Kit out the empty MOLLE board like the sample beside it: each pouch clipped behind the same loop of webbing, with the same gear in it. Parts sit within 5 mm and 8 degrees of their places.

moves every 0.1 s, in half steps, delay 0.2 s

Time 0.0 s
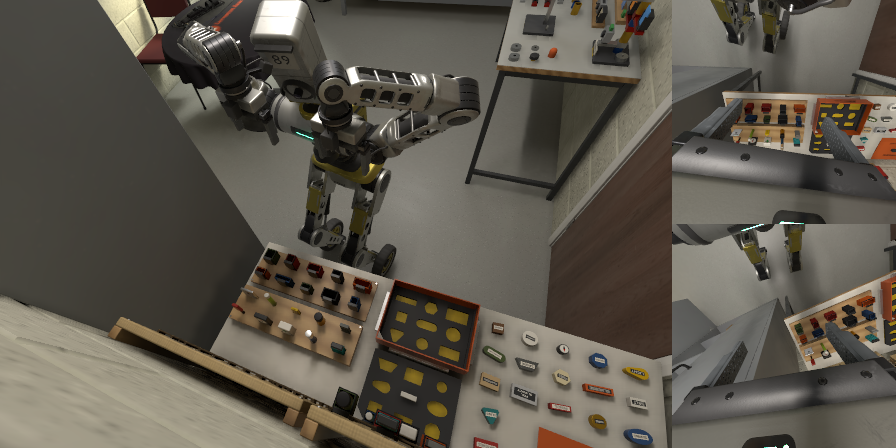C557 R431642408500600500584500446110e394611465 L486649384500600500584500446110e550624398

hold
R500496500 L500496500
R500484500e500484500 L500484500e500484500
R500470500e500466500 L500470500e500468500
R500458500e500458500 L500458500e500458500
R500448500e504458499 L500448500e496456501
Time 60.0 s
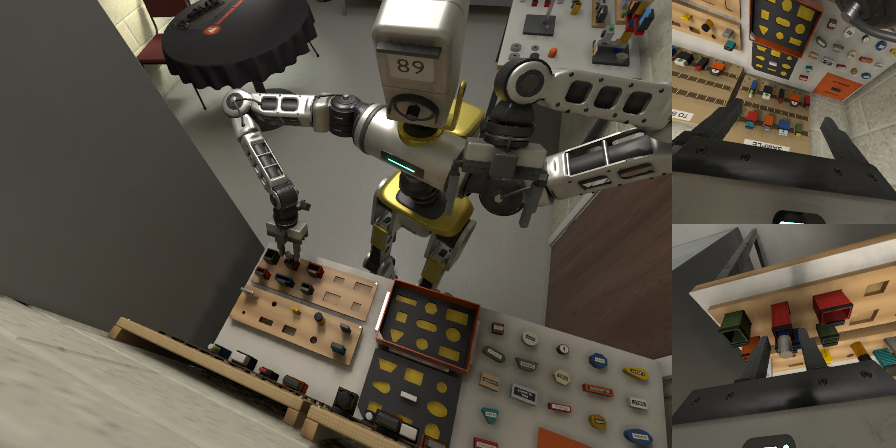C557 R435724362487593465593500464040e413646441 L549629326485585449596500472110e625601341

R499538498479500508500e505548526 Le498500501
R500526500485500505500
R500508500
hold
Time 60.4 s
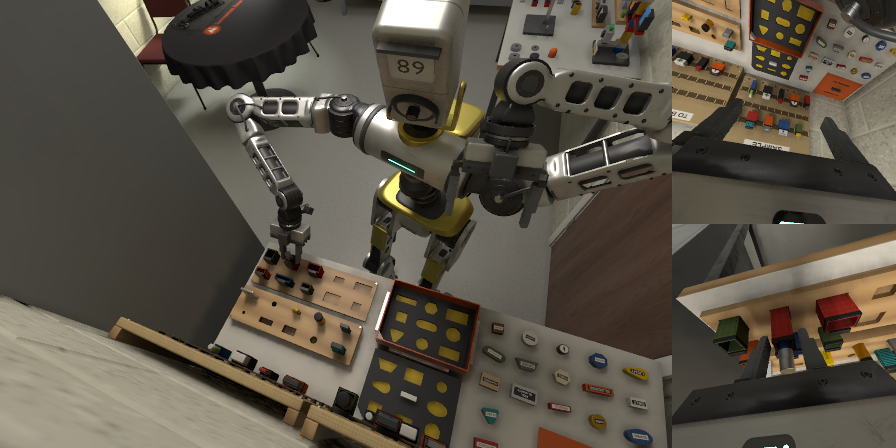C557 R435730361483588455593500464040e414652444 L549629326485585449596500472110e625601341

hold
hold
R500500500500500500481
hold
hold
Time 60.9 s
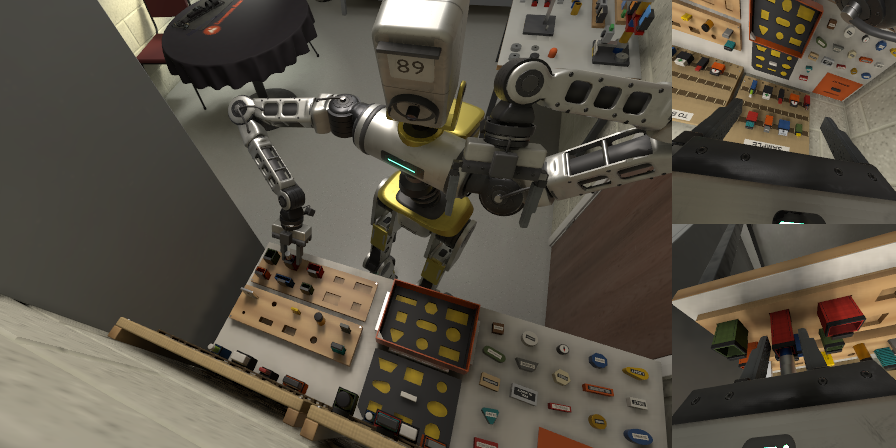C557 R435731361482587453593500464040e414653445 L549629326485585449596500472110e625601341

hold
R500486500
R500464500
R504440488
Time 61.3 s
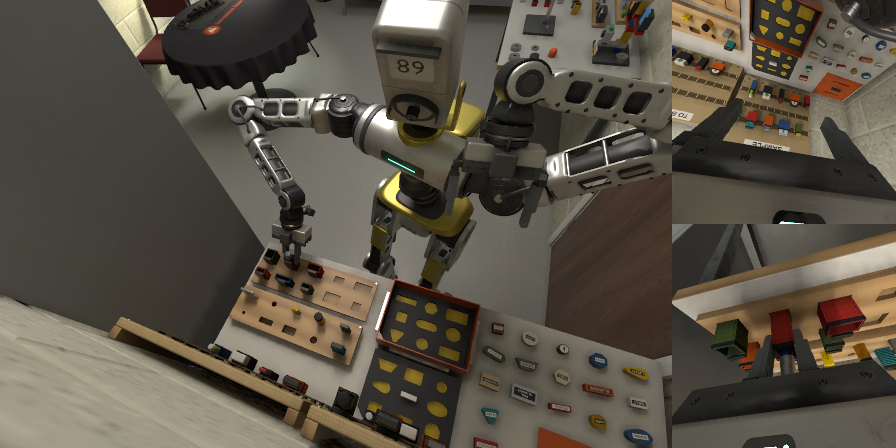C557 R435731361482587453593500464026e414653445 L549629326485585449596500472110e625601341

R509424471
R518428449
R525448427
R528468413
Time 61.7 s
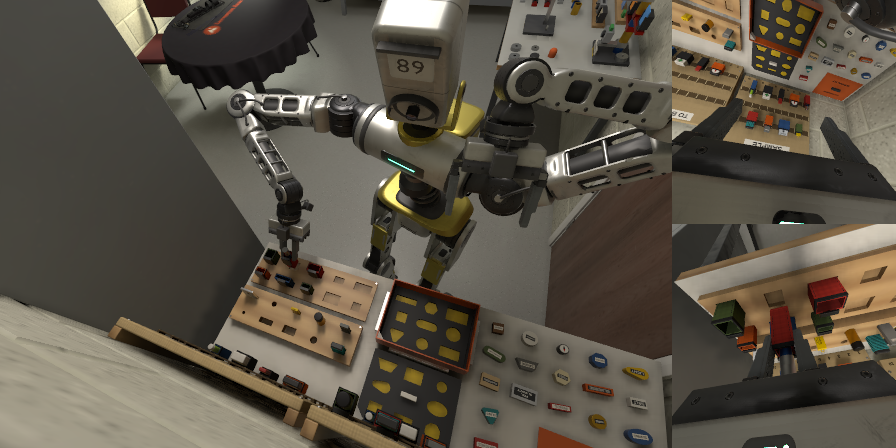C557 R436719358482587453593500464026e414649445 L549629326485585449596500472110e625601341

R532484407e503480384
R532494407
R532498407
R532498407
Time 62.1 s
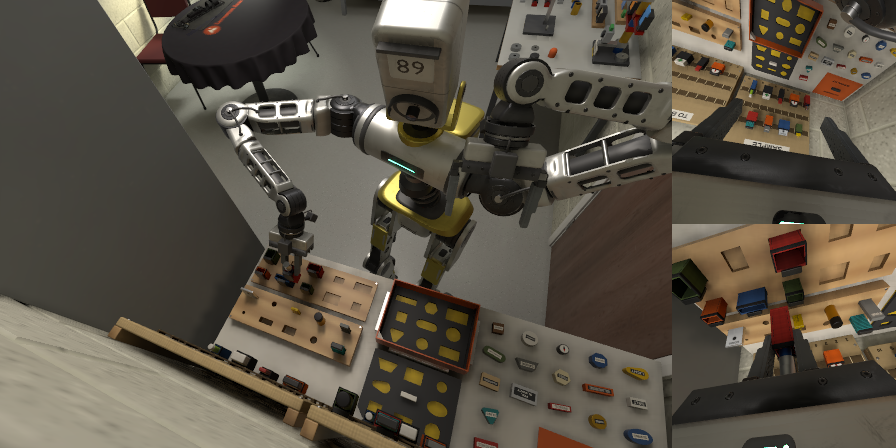C557 R442711340482587454593500464026e413644423 L549629326485585449596500472110e625601341

R532498407
R533498409
R533498409
R532498407
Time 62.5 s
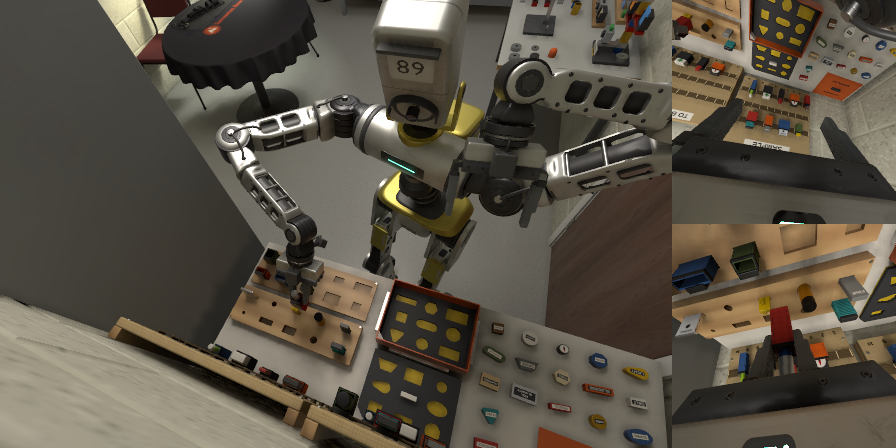C557 R449710319482587454593500464026e418643401 L549629326485585449596500472110e625601341

R532500407
R532498407
R530498408
R528498407
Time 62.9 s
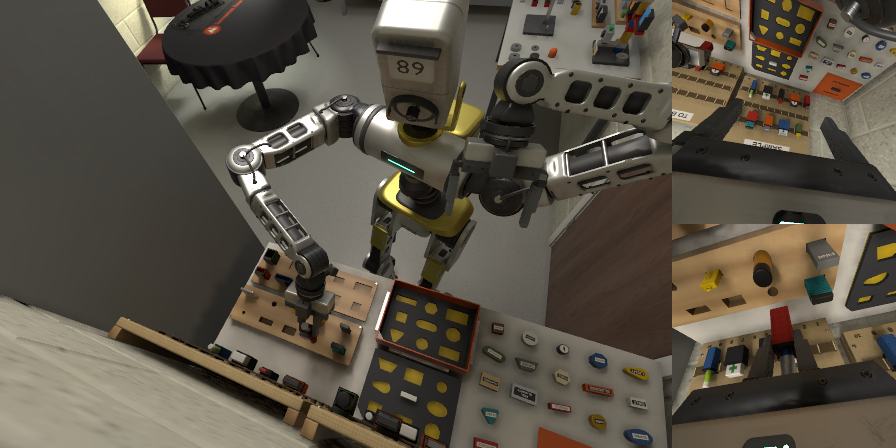C557 R457710299482587454593500464026e428645383 L549629326485585449596500472110e625601341

R527498405
R522498413
R511498430
R501500455
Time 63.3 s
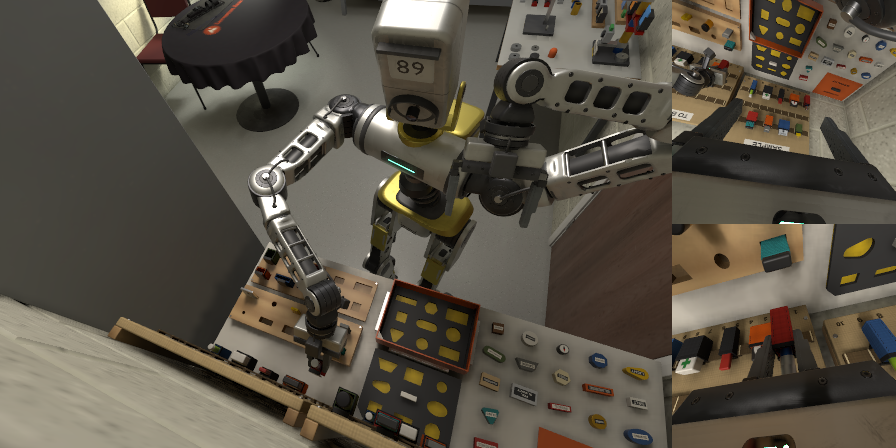C557 R464710278482587454593500464026e443649368 L549629326485585449596500472110e625601341

R497500480
hold
hold
hold
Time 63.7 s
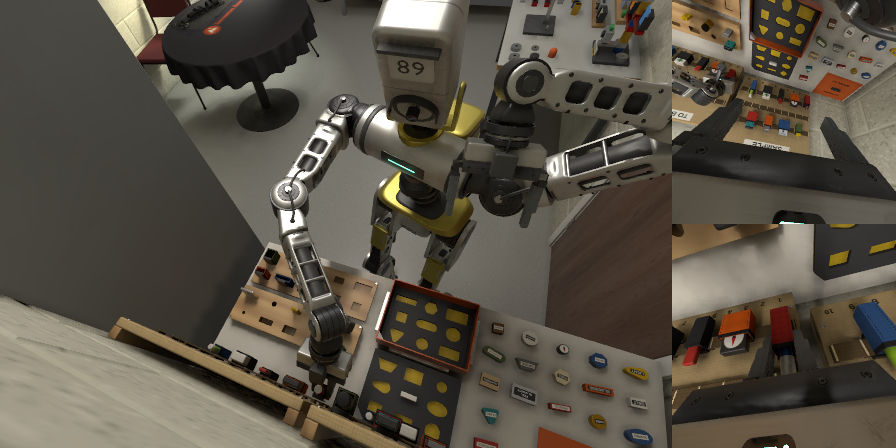C557 R466710267482587453593500464026e454652361 L549629326485585449596500472110e625601341

hold
R495500491
R492504484
R495514487
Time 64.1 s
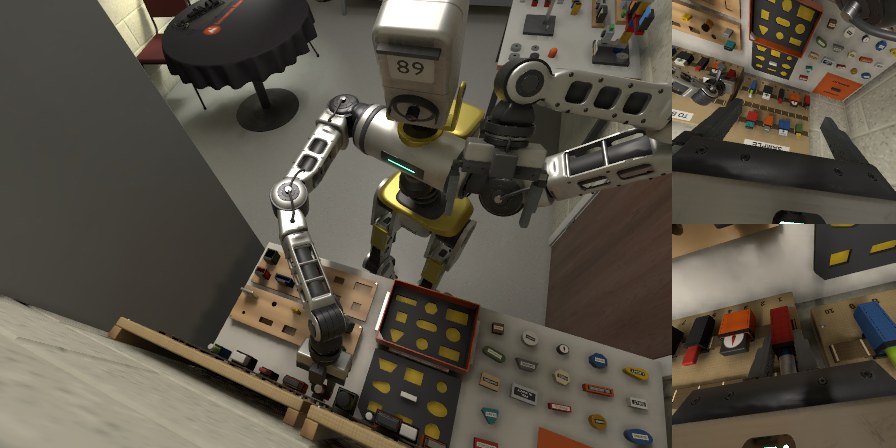C557 R465710267482587453593500464026e454652361 L549629326485585449596500472110e625601341

R499522496
R497536499
R498544501
R501540502
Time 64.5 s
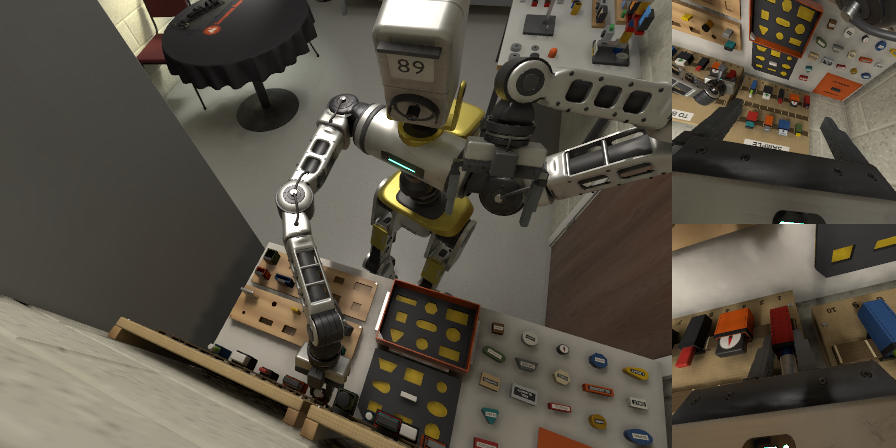C557 R465712265482587453593500464026e456654360 L549629327485585449596500472110e625601341

R501532502
R500518500
hold
hold
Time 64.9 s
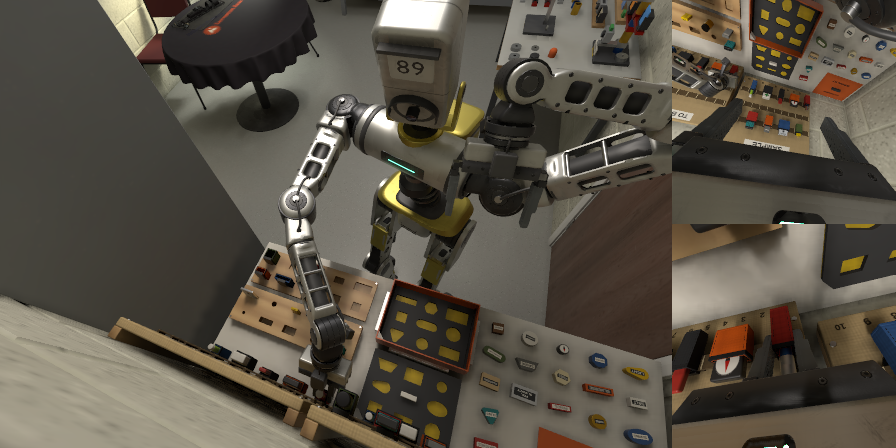C557 R464721266482587453593500464026e457658360 L549629326485585449596500472110e625602341

hold
R501502502502500499514
R501500504
R505494513
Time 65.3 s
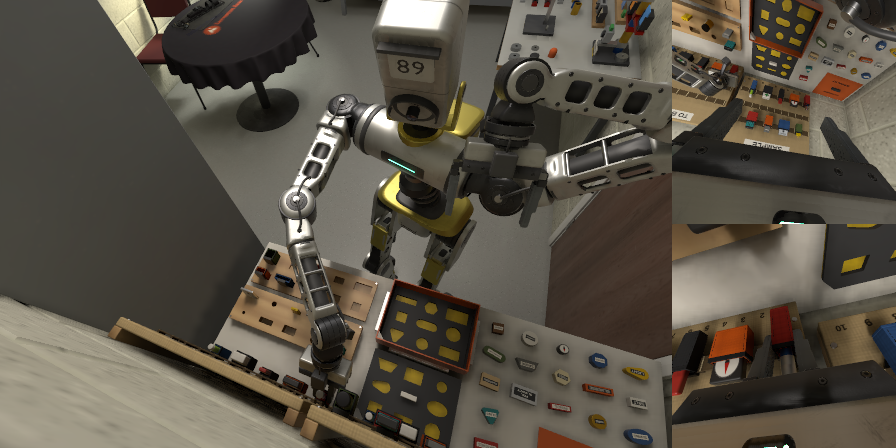C557 R464721266482586453593500464026e457658360 L549629327485585449596500472110e625601341

R510486528
R517484553
R524486577500500500503
R526492589
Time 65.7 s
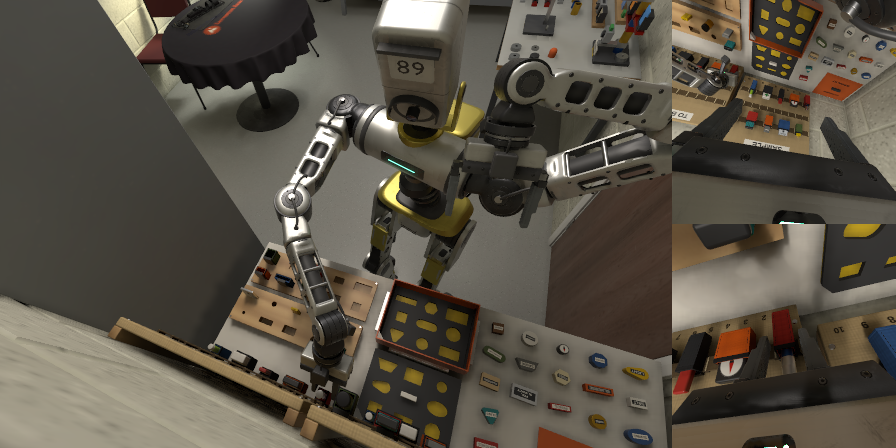C557 R466719269482586453593500464040e453656362 L549629326485585449596500472110e625602341

R528500594
R529508596502500499500
R525516593
R522528584
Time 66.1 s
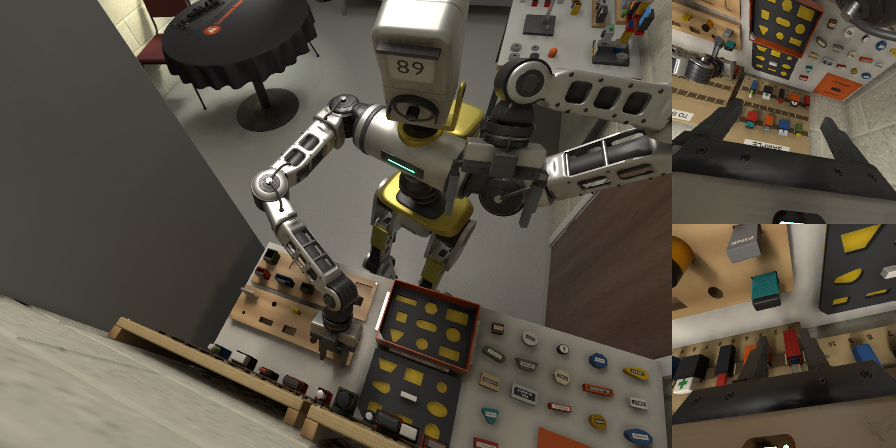C557 R471718287482586453593500464043e440650370 L549629326485585449596500472110e625602341

R519538570
R512538545
R505532519
R502518506
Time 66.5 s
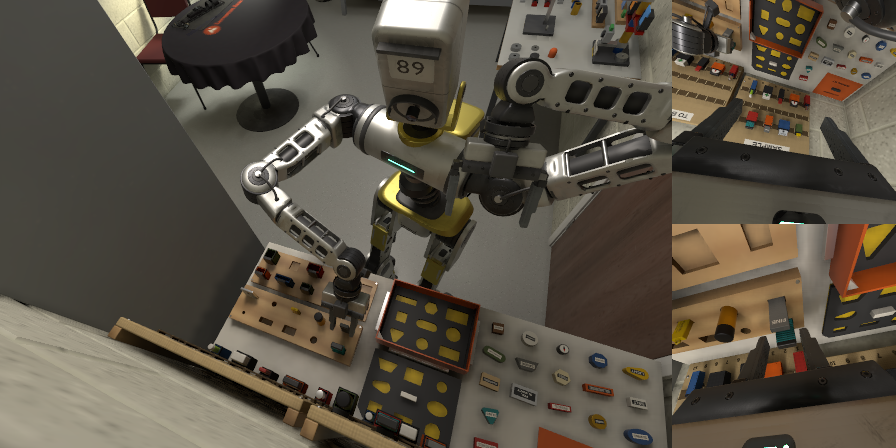C557 R476723306482586453593500464043e434651375 L549629326485585449596500472110e625602341

hold
hold
hold
R500500500500500500475
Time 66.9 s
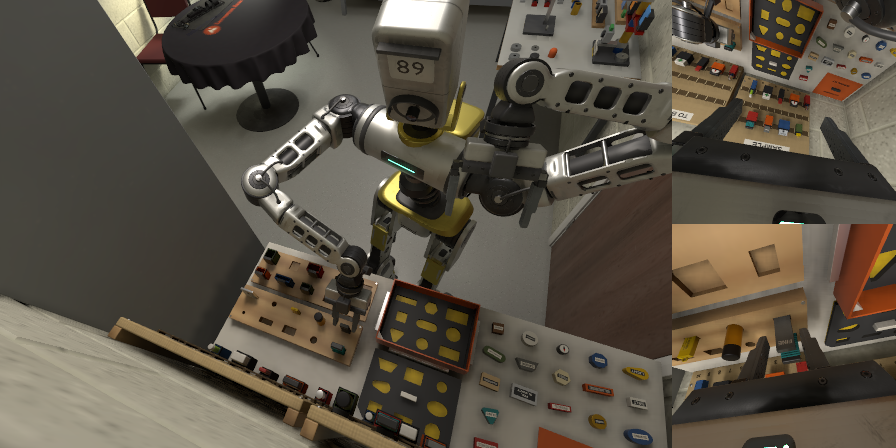C557 R477727308482587453593500464043e434653375 L549629326485585449596500472110e625601341

hold
hold
hold
R500486500
R500462500
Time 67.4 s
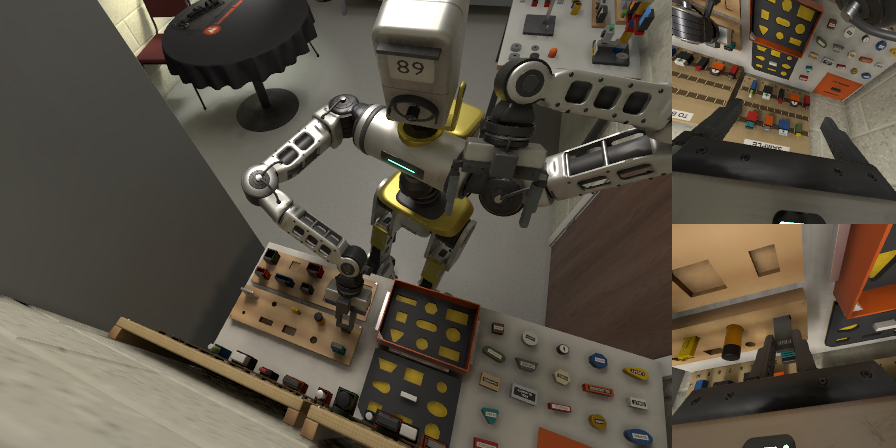C557 R477727308482587453593500464024e434653375 L549629326485585449596500472110e625601341

R499436498
R500414500
R486410509
R462422524
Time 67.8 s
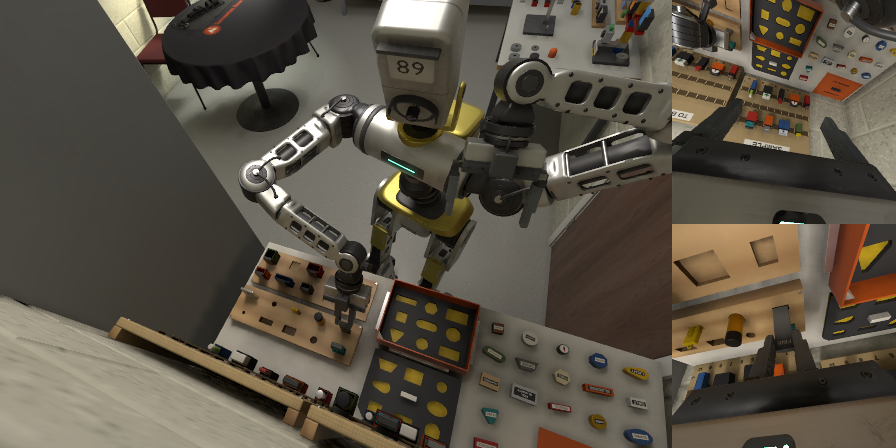C557 R477720308482587453593500464024e433648376 L549629326485585449596500472110e625601341

R442450540
R427482552
R421504557
R419512557
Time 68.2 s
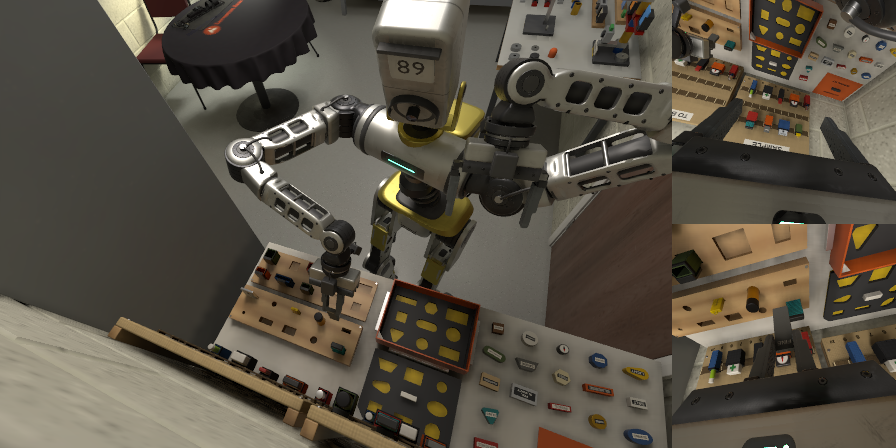C557 R470703313482587453593500464024e427639386 L549629326485585449596500472110e625602341

R418512555e461502593
R419512557e470502594
R419512557
R419512557
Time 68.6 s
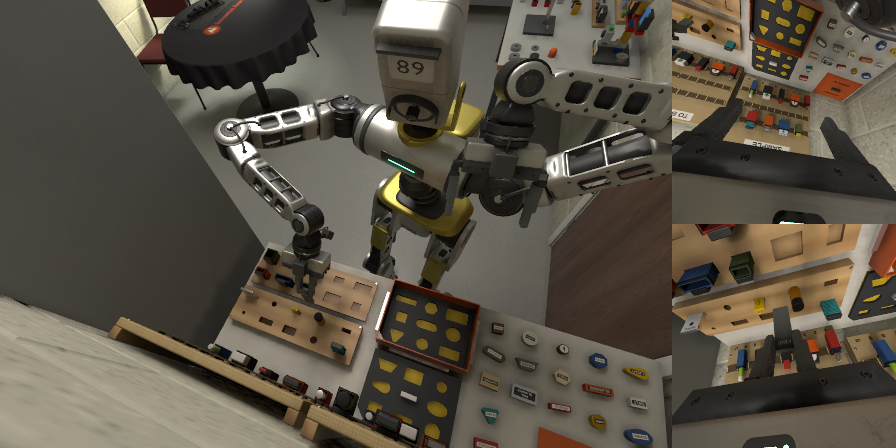C557 R451705326482587453593500464024e416639406 L549629326485585449596500472110e625601341

R419512557
R419512557
R419512557
R419512557
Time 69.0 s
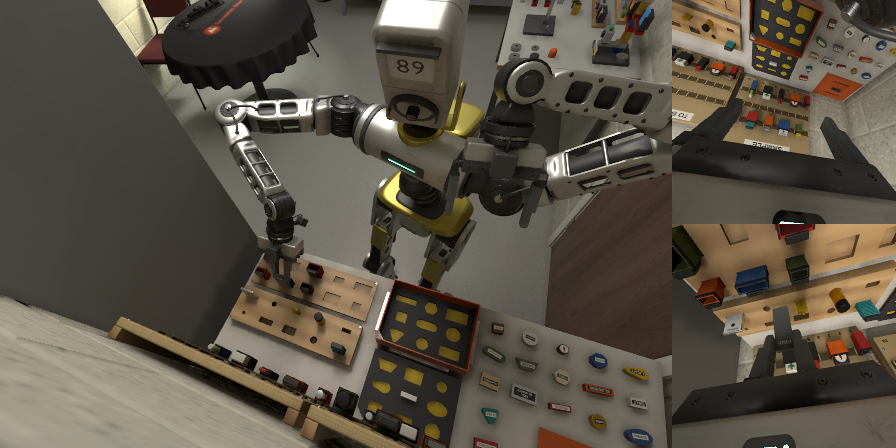C557 R433707339482587453593500464024e412642428 L549629326485585449596500472110e625601341

R427514550
R444516539e511504547
R466512523e507502525
R486504509e503502508
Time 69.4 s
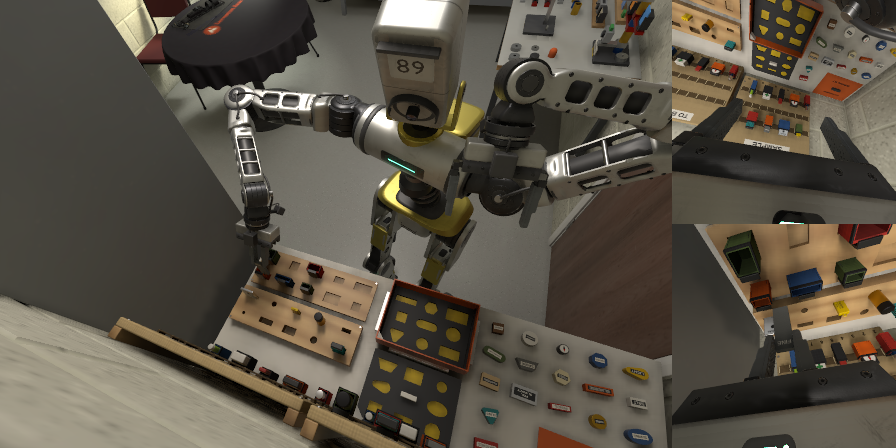C557 R416710351482587453593500464024e414646446 L549629326485585449596500472110e625601341

hold
hold
hold
R500512500
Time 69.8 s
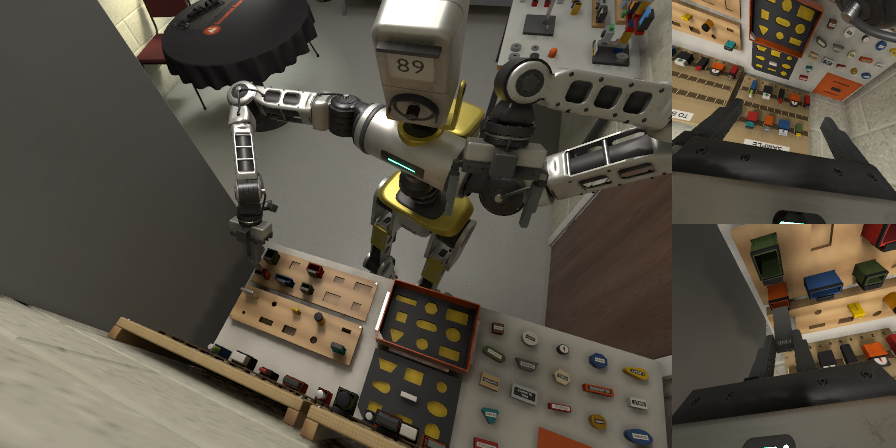C557 R411712354482587453593500464024e415646450 L549629326485585449596500472110e625601341

R500526500
R500552500
R500570500
R501556502
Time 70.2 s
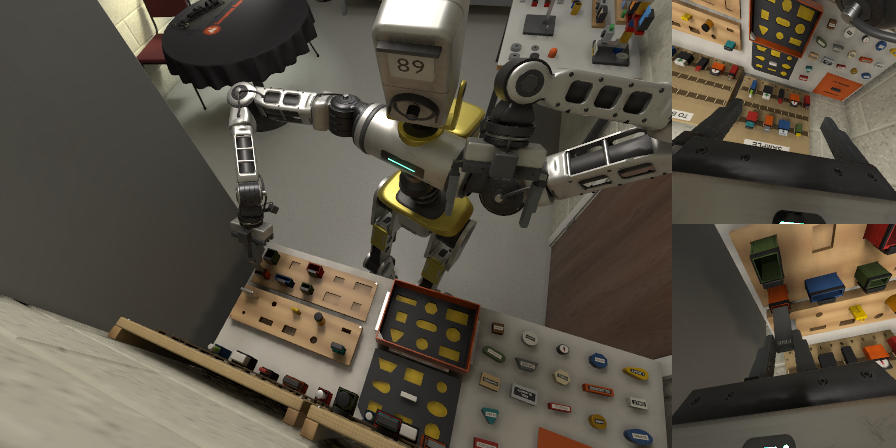C557 R411715354482587453593500464024e415647449 L549629326485585449596500472110e625601341

R503530501
R501512502
hold
hold
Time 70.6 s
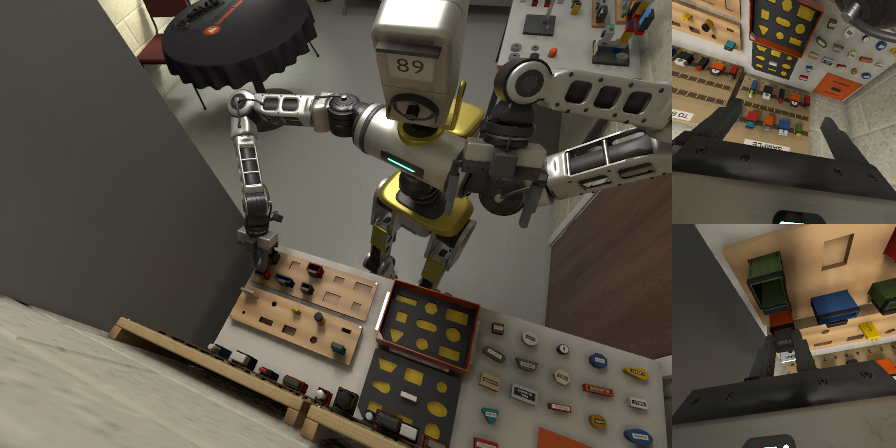C557 R411726354482587453593500464024e414650446 L549629326485585449596500472110e625601341

R500502500500500500523
R500504500
R500510500
R500514500
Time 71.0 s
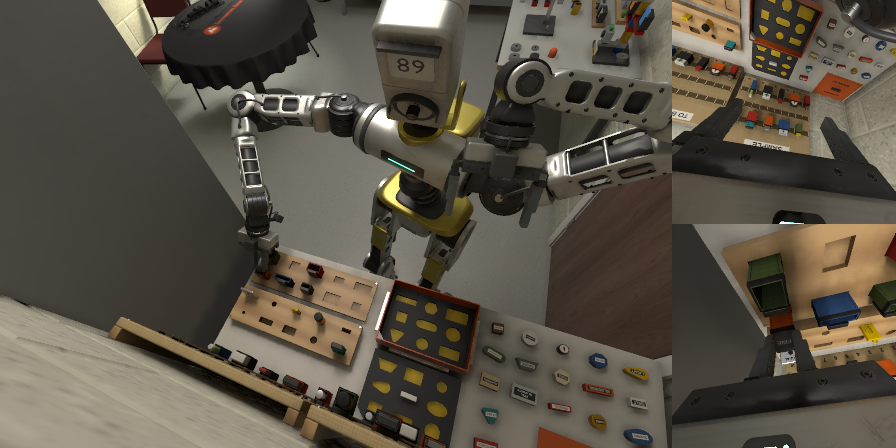C557 R411727355482586453593500464039e414650446 L549629326485585449596500472110e625601340

R501526502
R501538502
R503528501
hold
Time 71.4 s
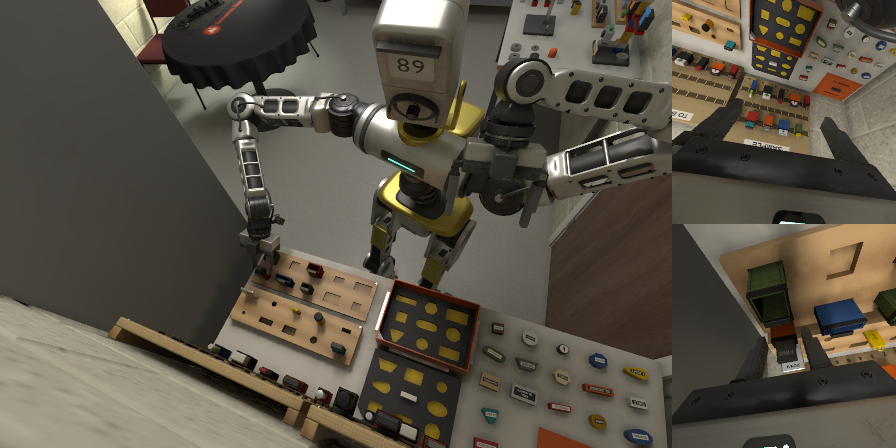C557 R411731355482587453593500464047e414652445 L549629326485585449596500472110e625601340

hold
hold
R500500500500500500480
hold
hold
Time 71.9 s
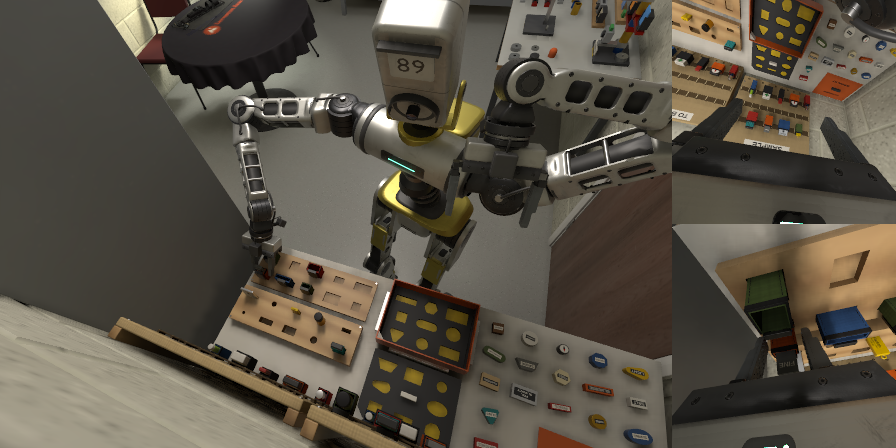C557 R412734355482587453593500464047e414653444 L549629326485585449596500472110e625601341

hold
R500496500
R500474500
R499448496
R502426487e501470502 Le500502500
